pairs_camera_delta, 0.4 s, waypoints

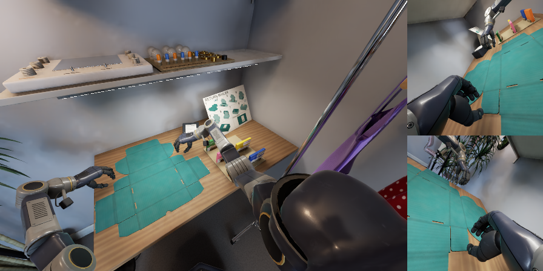R -132 91 812, -34 74 58, -94 -22 -27, 26, tips 15 27 124, 21 67 125, 4 67 125, -12 68 122, -28 70 109. L -459 220 657, 17 53 83, -47 78 -40, 26, tips 15 -26 124, 21 -67 125, 4 -68 126, -12 -68 122, -28 -70 109. Base. Camera 651, 0 -77 -64

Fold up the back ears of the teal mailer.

R: position x=-1 y=+19 z=+16 grip=+1 thumb thumb_x=+0 thumb_y=+0 thumb_z=+0 index index_x=+0 index_y=+0 index_z=+0 middle middle_x=+0 middle_y=-1 middle_z=+0 ring ring_x=+0 ring_y=+0 ring_z=+0 little little_x=+0 little_y=+1 little_z=+0 | L: position x=+4 y=+16 z=+20 rotation rx=+0.1 ry=+0.1 rz=+0.0 grip=-1 thumb thumb_x=+0 thumb_y=+0 thumb_z=+0 index index_x=+0 index_y=+0 index_z=+0 middle middle_x=+0 middle_y=+0 middle_z=+0 ring ring_x=+0 ring_y=+0 ring_z=+0 little little_x=+0 little_y=+0 little_z=+0 | base forward=+0 left=+0 turn_left=+0.0
